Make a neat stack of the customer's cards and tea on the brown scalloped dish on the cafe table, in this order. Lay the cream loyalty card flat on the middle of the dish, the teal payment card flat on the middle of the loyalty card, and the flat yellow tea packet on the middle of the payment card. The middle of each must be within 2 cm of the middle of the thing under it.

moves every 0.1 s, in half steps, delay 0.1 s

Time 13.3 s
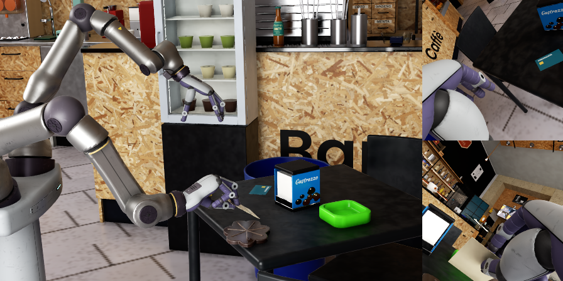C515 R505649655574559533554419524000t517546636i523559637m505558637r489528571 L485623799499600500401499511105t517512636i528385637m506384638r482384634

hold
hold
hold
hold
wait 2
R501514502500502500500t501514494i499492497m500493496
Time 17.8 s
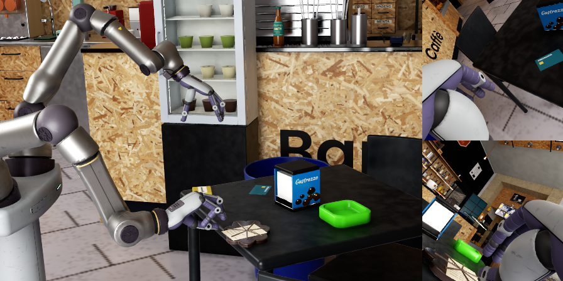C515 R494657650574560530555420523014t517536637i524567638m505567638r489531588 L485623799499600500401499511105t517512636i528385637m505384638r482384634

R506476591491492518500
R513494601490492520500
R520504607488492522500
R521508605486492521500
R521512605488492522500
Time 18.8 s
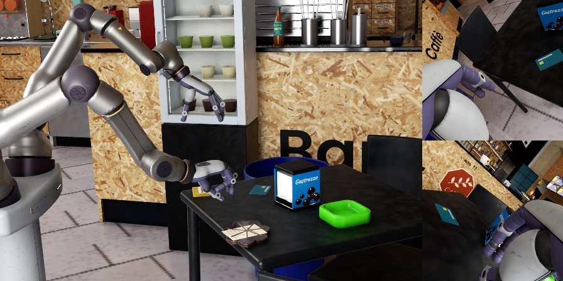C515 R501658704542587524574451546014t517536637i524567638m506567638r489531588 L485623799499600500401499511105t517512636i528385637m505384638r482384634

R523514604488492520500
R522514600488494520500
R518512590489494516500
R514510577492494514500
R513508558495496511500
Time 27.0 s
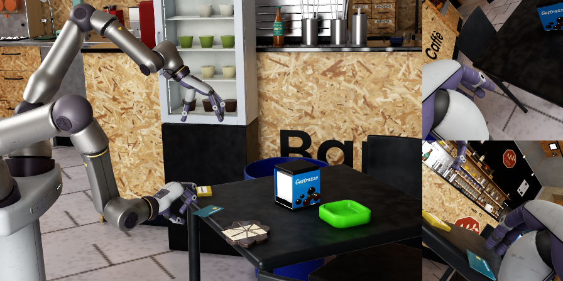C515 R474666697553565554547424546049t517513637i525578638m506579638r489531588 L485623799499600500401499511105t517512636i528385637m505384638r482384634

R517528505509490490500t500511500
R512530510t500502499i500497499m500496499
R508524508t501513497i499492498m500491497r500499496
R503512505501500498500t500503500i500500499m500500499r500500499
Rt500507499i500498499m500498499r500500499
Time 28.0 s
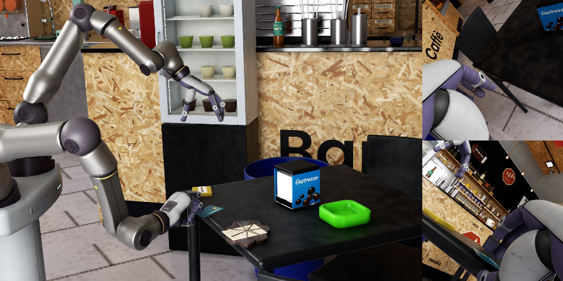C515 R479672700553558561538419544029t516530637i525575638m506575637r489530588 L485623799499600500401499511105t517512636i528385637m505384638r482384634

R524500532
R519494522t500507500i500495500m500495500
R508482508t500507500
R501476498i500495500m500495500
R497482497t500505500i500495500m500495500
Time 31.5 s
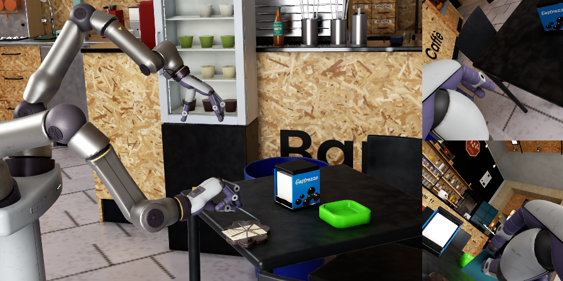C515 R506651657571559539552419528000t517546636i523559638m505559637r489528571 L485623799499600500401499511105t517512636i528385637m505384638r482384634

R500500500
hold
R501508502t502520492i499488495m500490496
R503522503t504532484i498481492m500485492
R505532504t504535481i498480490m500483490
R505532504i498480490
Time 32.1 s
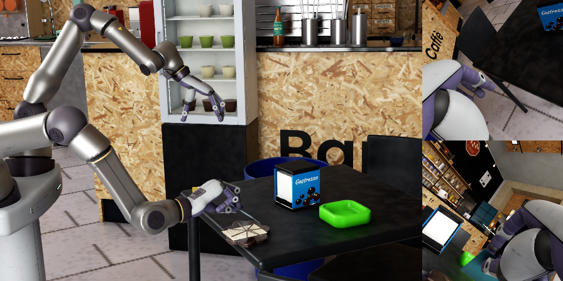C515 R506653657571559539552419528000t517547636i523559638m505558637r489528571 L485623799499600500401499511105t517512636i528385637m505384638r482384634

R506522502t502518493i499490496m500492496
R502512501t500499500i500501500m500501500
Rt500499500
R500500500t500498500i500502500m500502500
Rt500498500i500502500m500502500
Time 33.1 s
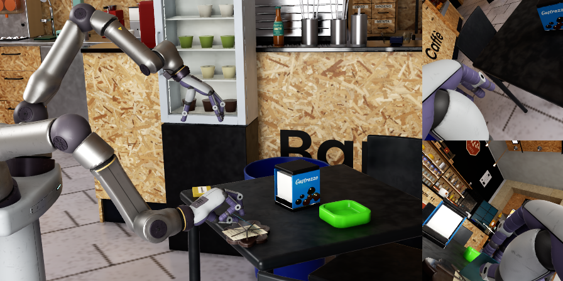C515 R507658658571559539552419528010t517539637i524566638m505565638r489528577 L485623799499600500401499511105t517512636i528385637m505384638r482384634

R496500499r500502507
R491498495
R486498492r500501502
R484498491
R484504491
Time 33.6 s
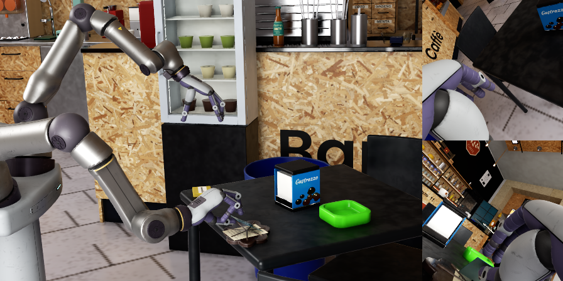C515 R505658657571559538552419528014t517536637i524567638m505566638r489530587 L485623799499600500401499511105t517512636i528385637m505384638r482384634

R486510492r500500501
R490516493
R491518495
R491516495
R491512495
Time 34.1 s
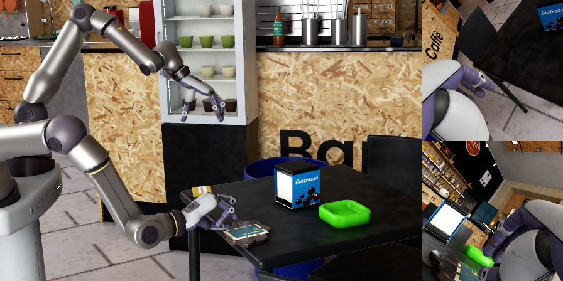C515 R502661655571559538552419528014t517536637i524567638m505566638r489530588 L485623799499600500401499511105t517512636i528385637m506384638r482384634

R491508495
R488504492
R488502492
hold
hold
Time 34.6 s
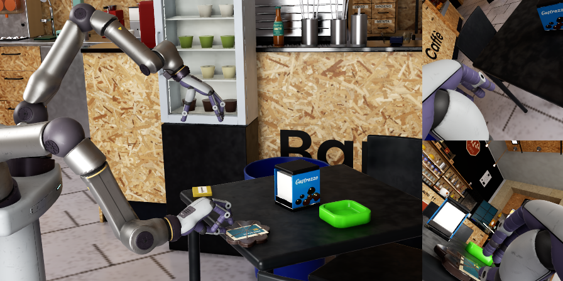C515 R499663653571559538552419528014t517536637i524567638m506566638r489530588 L485623799499600500401499511105t517512636i528385637m506384638r482384634

hold
R495474496
R488446492
R482426491
R482426491t500497500i500503500m500503500
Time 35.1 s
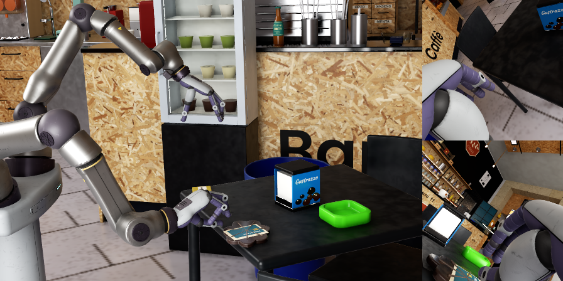C515 R497655652571559538552419528014t517536637i524567638m506566638r489530588 L485623799499600500401499511105t517512636i528385637m505384638r482384634

R486438492t500491500i501509500m500509500
R490456493t500486500i501514500m500514500
R495476496t500483500i502517500m500517500
Rt500482500i502517500m500518500
Rt500482500i502516500m500517500
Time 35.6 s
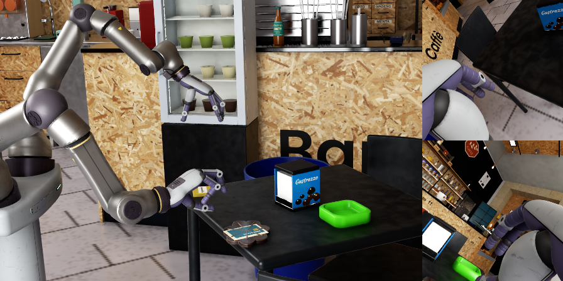C515 R494643651571559538552419528045t517521637i525583638m506583638r489530588 L485623799499600500401499511105t517512636i528385637m505384638r482384634

R500500500t500488500i501511500
hold
R500502506
R504508524502496507500
R507514550503490518500
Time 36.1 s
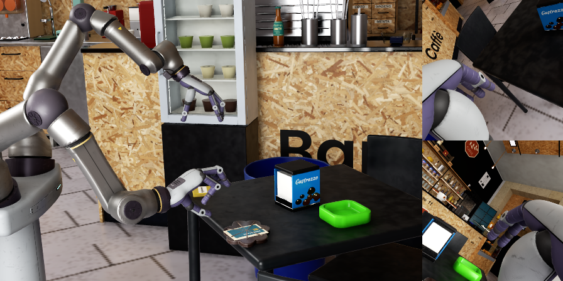C515 R494643652571559539552419528074t516507637i527596638m506597638r489530588 L485623799499600500401499511105t517512636i528385637m506384638r482384634

R509522579505484526500
R506528604505480535500
R503536623502478544500
R497538636498480551500
R489540642495484557500
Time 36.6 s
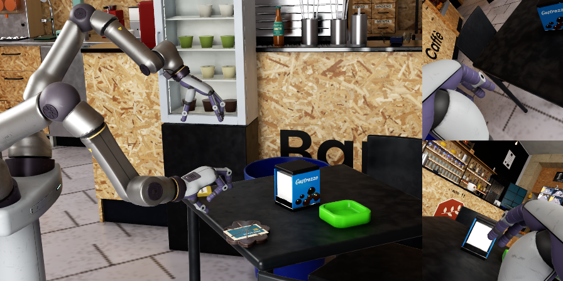C515 R494651679541576551570438536074t516506637i527596638m505597638r489530588 L485623799499600500401499511105t517512636i528385637m505384638r482384634

R481540644488488559500
R476538639480494557500
R474532630473502551500
R473526621467510543500
R477516604464518532500
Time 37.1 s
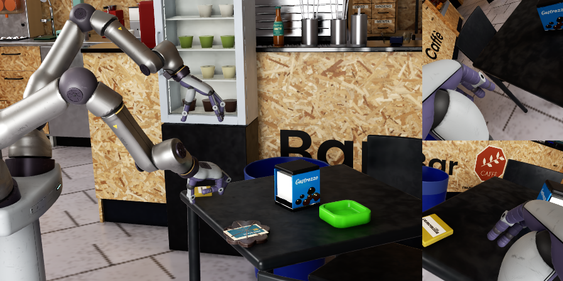C515 R486662716494592538588487545074t516506637i527596638m506597638r489530588 L485623799499600500401499510105t517512636i528385637m506384638r482384634

R483506593465522521500
R489494584466526511500
R494482575468528502500
R498474568473528492500
R500472558479524486500
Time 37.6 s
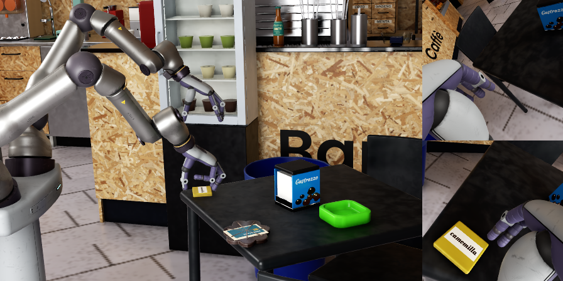C515 R482662738487599511597510524074t517506637i527596638m505597638r489530588 L485623799499600500401499510105t517512636i528385637m505384638r482384634

R503470551483520485500
R502474538489516487500
R500480529494512490500
R500488515498508493500
R500496506
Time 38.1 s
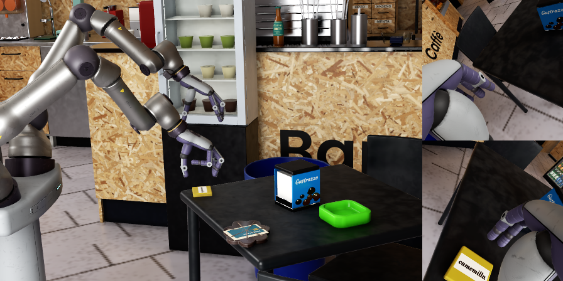C515 R483655748499600500600501507074t517506637i527596638m505597638r489530588 L485623799499600500401499511105t517512636i528385637m506384638r482384634

hold
R500500500
hold
R501504498
R502524499
R504548499
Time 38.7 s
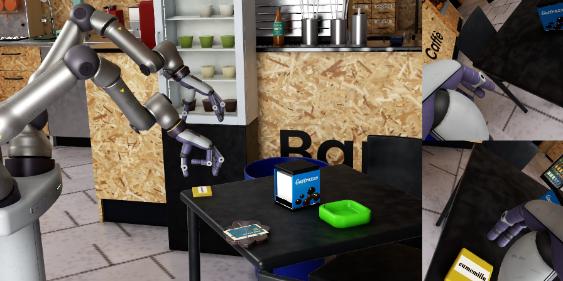C515 R483655748500600500600500506074t517506637i527596638m505597638r489530588 L485623799499600500401499511105t517512636i528385637m505384638r482384634

R504560499
R502556499
R501546498
R501534498
R500518500
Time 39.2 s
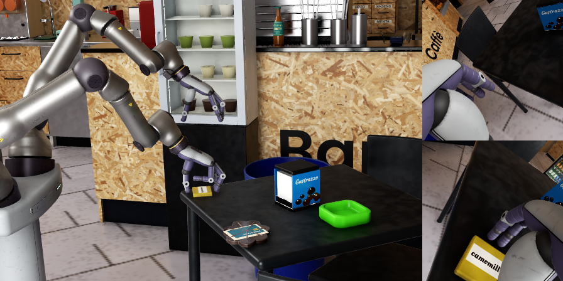C515 R484669748500600500600500506074t517506637i527596638m505597638r489530588 L485623799499600500401499511105t517512636i528385637m506384638r482384634

hold
hold
R498504501t500507501i500496500m500495501
R498502501
R498500499t500506500i500496500m500495500
R498502499i500496500m500495500
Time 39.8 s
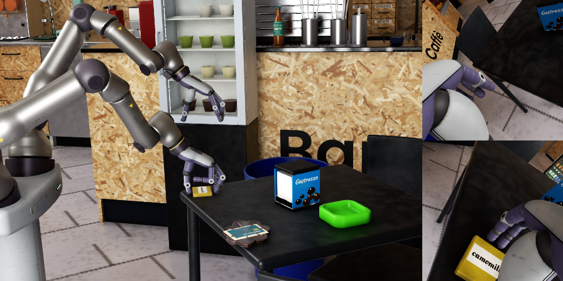C515 R484669748500600500600500506066t516510637i526593638m505593638r489530588 L485623799499600500401499511105t517512636i528385637m506384638r482384634

Rt500502500i500496500m500495500
Rt500504500i500496500m500495500
Rt500504500i500495500m500495500
Ri500495500m500495500
Rt500499500i500495500m500499500
Rt500503500i500499500m500499500r500500499
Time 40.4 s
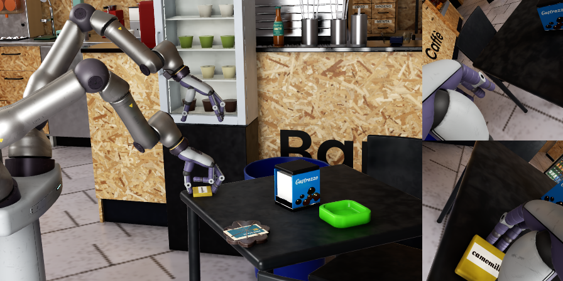C515 R484669748500600500600500506057t517513637i526587638m506587638r489530588 L485623799499600500401499511105t517512636i528385637m505384638r482384634

Rt500508499i500498499m500497499r500499496
Ri500499499r500498495
R500498500i500497499m500496499r500499495
R501476496i500496500r500499495
R506452487500504500500r500499495
R517452453500518500500r500499495
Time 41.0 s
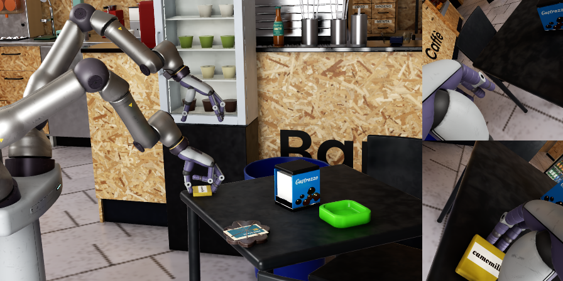C515 R484667748500600500600500507056t516515637i526587638m505587638r489529582 L485623799499600500401499511105t517512636i528385637m506384638r482384634

R529468419498532499500r500499495
R534480399500538500500r500499495
R534486399500538500500
R535492396500540500500t501507500r500500497
R535496398498540499500
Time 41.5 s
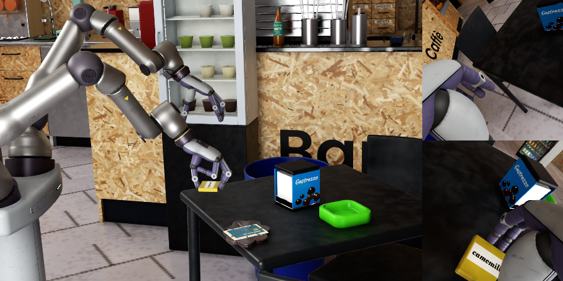C515 R491659727500600501598500480056t516514637i526587638m506587638r489527575 L485623799499600500401499511105t517512636i528385637m506384638r482384634

R534496399498540499500
R534498399498538499500r500501498
R535498398498538499500
R534500399498540499500
R534500399498540499500
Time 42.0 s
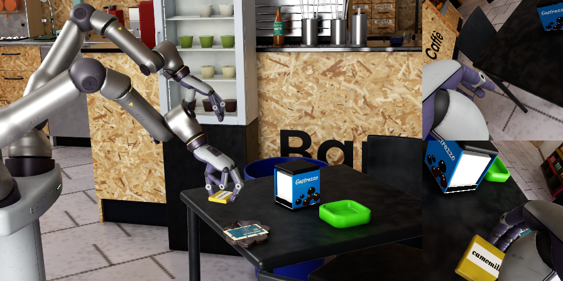C515 R500658699500600500584500445056t517514637i526587638m505587638r489528572 L485623799499600500401499511105t517512636i528385637m505384638r482384634

R534500399498538499500
R534500399498538499500
R534500401498538499500
R531502411498536499500
R528504423499532498500
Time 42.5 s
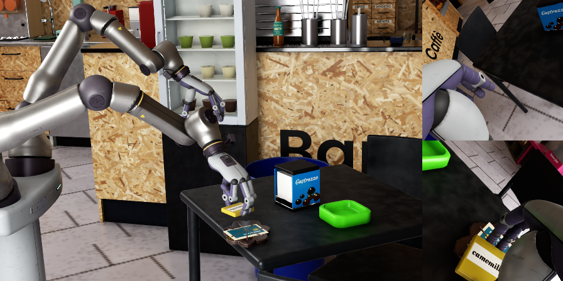C515 R509658672499600500559501419056t517514637i526587638m505587638r489529572 L485623799499600500401499511105t517512636i528385637m505384638r482384634

R517506445498522499500
R513508462498516499500
R507506481
hold
hold
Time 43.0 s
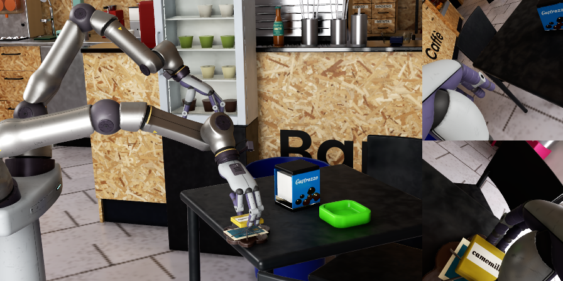C515 R513660659500600500542500409056t517514637i526587638m505587638r489529572 L485623799499600500401499511105t517512636i528385637m505384638r482384634

hold
hold
R502512501t500510499i500495499m500494499r500500501
R502522501t501523496i499488498m500488497r500500503
R501526498500502500500t502536492i499482497m500482495r500500502
R501522498t502530494i499485498m500485496r500500499
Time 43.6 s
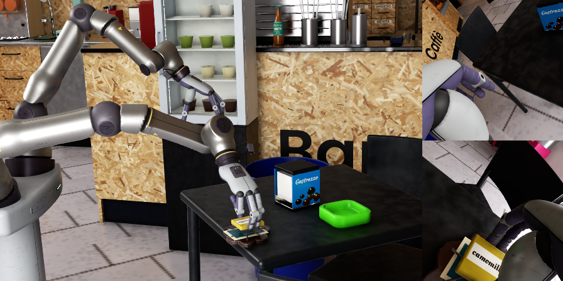C515 R514662659500600500542500409054t517515637i526586638m506586638r489529573 L485623799499600500401499511105t517512636i528385637m505384638r482384634

R501516498t500509499i500495500m500495499
Rt500498500i500501500m500501500r500500499
Rt500497500i500502500m500502500
Rt500497500i500503500m500503500
Rt500498500i500503500m500503500
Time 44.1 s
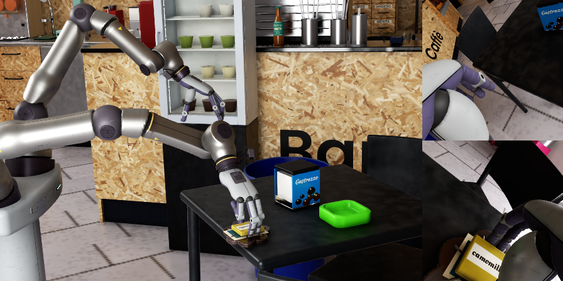C515 R514665658500600500541500409057t516513637i526587638m505587638r489529572 L485623799499600500401499511105t517512636i528385637m505384638r482384634

Rt500495500i501506500m500506500r500500503
Rt500495500i501507500m500507500r500501509
Rr500501512
Rr500502510
Rr500501507
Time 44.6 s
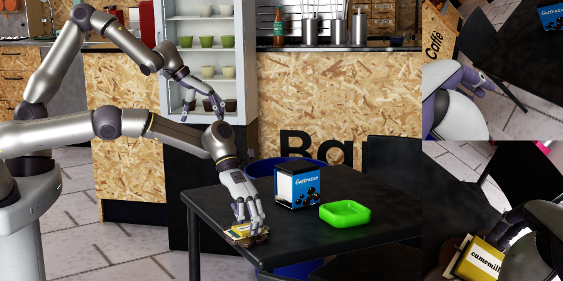C515 R514665658500600500541500409070t516508637i526595638m505595638r489529580 L485623799499600500401499511105t517512636i528385637m505384638r482384634

Rr500501504
hold
hold
R500478500r500500501
R498452501t500498500i500503500m500503500
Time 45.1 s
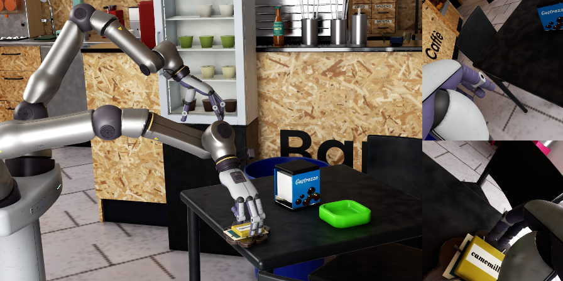C515 R514665658500600500541500409072t516507637i527596638m505595638r489530587 L485623799499600500401499511105t517512636i528385637m505384638r482384634

R480434505t500492500i501508500m500509500
R457430507t500487500i501513500m500514500
R437432509t500483499i502516500m500517500
R426440511
R420444513m500507500
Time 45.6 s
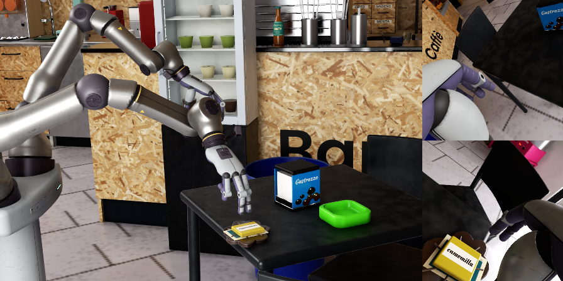C515 R504648660501600499541499409104t516491637i528611638m505612638r489530588 L485623799499600500401499511105t517512636i528385637m505384638r482384634

R420448513i500502499
R431454510
R442462509
R454470508501500502500
R468480504
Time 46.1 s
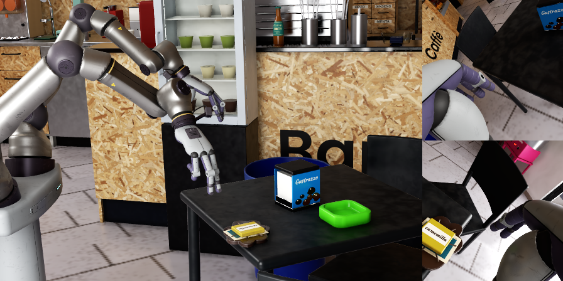C515 R485635663501600499541499409106t516488636i528615637m505616638r489530588 L485623799499600500401499511105t517512636i528385637m506384638r482384634

R483490501
hold
hold
hold
hold
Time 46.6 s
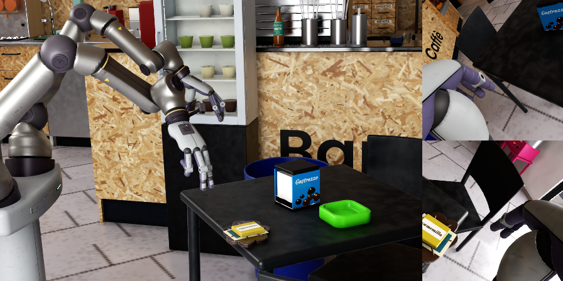C515 R482633663500600500541500409106t516488636i528615637m505616638r489530588 L485623799499600500401499511105t517512636i528385637m505384638r482384634

hold
hold
hold
hold
hold
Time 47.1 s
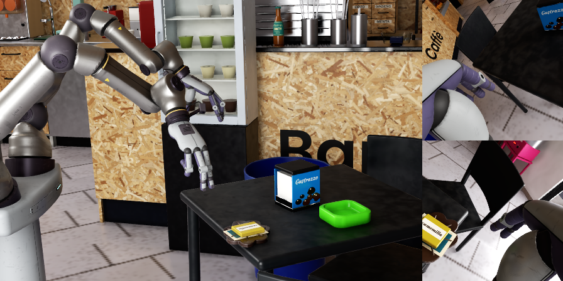C515 R482633663500600500541500409106t516488636i528615637m506616638r489530588 L485623799499600500401499511105t517512636i528385637m505384638r482384634

done
